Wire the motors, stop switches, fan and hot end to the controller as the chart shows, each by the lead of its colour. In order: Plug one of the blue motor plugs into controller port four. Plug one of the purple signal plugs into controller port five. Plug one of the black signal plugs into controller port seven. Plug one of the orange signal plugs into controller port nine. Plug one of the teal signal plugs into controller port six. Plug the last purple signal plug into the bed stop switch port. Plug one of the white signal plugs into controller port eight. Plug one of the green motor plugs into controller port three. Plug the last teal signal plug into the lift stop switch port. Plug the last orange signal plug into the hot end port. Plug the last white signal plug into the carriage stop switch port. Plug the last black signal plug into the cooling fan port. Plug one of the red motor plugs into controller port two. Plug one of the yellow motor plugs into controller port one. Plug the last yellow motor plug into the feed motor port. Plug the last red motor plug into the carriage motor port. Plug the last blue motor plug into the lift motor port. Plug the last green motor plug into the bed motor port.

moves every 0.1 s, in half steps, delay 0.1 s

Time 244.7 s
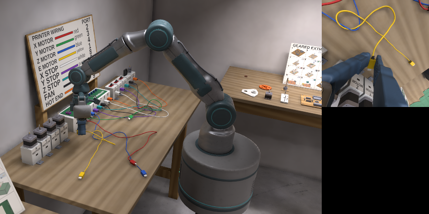C525 R429698575504598481521480404015e507583580

R500498569500538500500
R499498568500538500500
R498500568500538500500
R497504566500536502500
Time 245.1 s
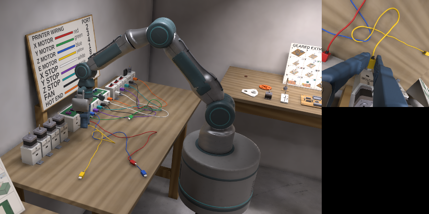C525 R428698589498598480492479402015e508583587

R489516564500532502500
R484530559500526500500
R481538543500514500500
R483536525
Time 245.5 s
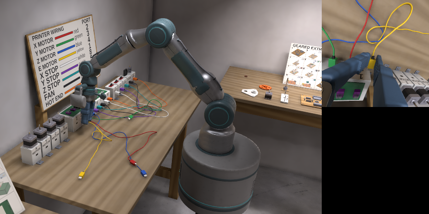C525 R426702603493598480469479407015e506586594

R491520512
hold
hold
hold
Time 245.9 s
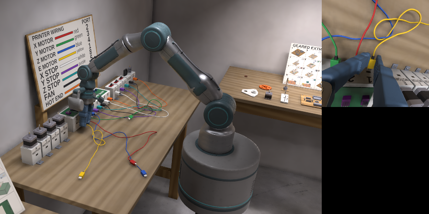C525 R423708607493598480467479408015e503590596

hold
hold
R501498497
hold
hold
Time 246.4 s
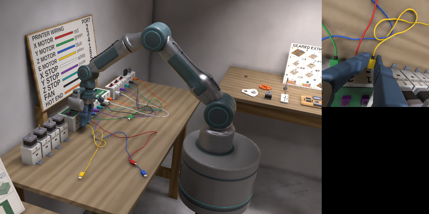C525 R423708607493598480468479408015e503590596

R502498499
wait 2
R496502501
R491504503499500498500
R489504506501500497500
R489500506504500499500
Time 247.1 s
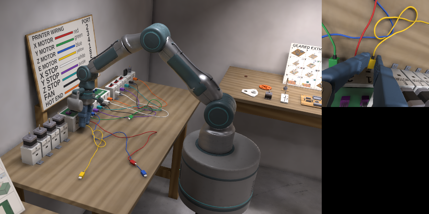C525 R422708607494598480467479408015e502591597

R492498503506500500500
R494498502506500500500
R494496502494500502500
R492496501483500506500
